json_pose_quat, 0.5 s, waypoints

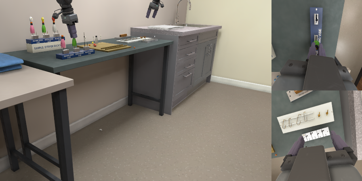R 256 -451 1043, 34 0 -94, 0 -100 0, 94. L 175 490 943, -2 -21 -98, -99 12 0, 12. Base. Camera -908 1319 1099, 56 -75 -35, -80 -60 3
{"right": {"position": [0.256, -0.451, 1.043], "rotation": [0.000, -0.985, 0.002, -0.174], "gripper": 0.094}, "left": {"position": [0.175, 0.490, 0.943], "rotation": [0.078, 0.660, -0.744, 0.069], "gripper": 0.012}, "base": [0.000, 0.000, 0.000]}

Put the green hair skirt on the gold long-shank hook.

{"right": {"position": [0.256, -0.450, 1.043]}, "left": {"gripper": 0.032}}
